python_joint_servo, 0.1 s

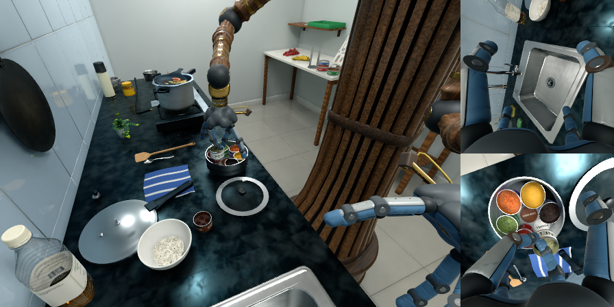R joints 72 61 -120 108 50 -73 37, 524 -310 112, 4 1 -100, 97 22 4, 0, tips 0 -7 177, 116 0 177, 0 7 178, -115 0 177. L joints 19 -1 6 113 41 -81 19, 661 315 259, 67 -40 -63, -66 -70 -26, 195, tips 0 110 179, 110 0 179, 0 -110 179, -110 0 179. Torso joints 639. Base. Camera 944 324 619, -48 -65 -59, -79 61 -4
right.servo_j([1.258, 1.057, -2.097, 1.893, 0.866, -1.270, 0.654])
right.gripper.move(0.000)
right.move_thumb(0.000, -0.007, 0.177)
right.move_index(0.116, 0.000, 0.177)
right.move_middle(0.000, 0.007, 0.178)
right.move_ring(-0.115, 0.000, 0.177)
left.servo_j([0.336, -0.015, 0.113, 1.978, 0.720, -1.412, 0.331])
left.gripper.move(0.195)
left.move_thumb(0.000, 0.110, 0.179)
left.move_index(0.110, 0.000, 0.179)
left.move_middle(0.000, -0.110, 0.179)
left.move_ring(-0.110, 0.000, 0.179)
torso.move(0.639)
base.move(0.000, 0.000, 0.000)

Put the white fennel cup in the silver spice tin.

right.servo_j([1.258, 1.050, -2.102, 1.881, 0.860, -1.262, 0.650])
right.move_thumb(0.000, 0.017, 0.160)
right.move_middle(0.000, -0.027, 0.150)
